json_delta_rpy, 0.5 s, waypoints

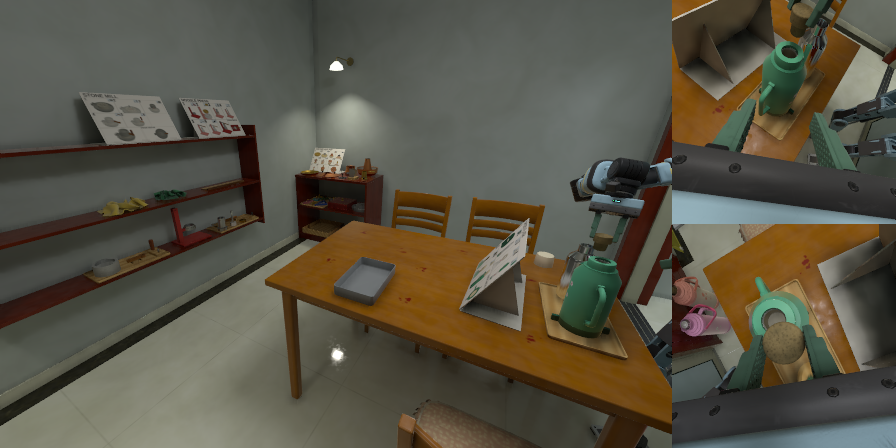R 476 24 1069, 26 34 -90, 79 -61 0, 41. L 475 253 1096, 4 -79 -61, -100 -5 -1, 60. Base. Camera 1183 913 1413, 13 -93 -36, -99 -13 -1

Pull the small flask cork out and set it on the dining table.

{"right": {"position": {"x": -30.2, "y": -202.5, "z": 17.8}, "rotation": {"roll": 0.0, "pitch": 0.3, "yaw": -6.6}, "grip": 0.18}, "left": {"position": {"x": 0.0, "y": -0.5, "z": 0.0}, "rotation": {"roll": 0.1, "pitch": 0.0, "yaw": 0.0}}, "base": {"forward": -0.1, "left": -0.2, "turn_left": 0.0}}
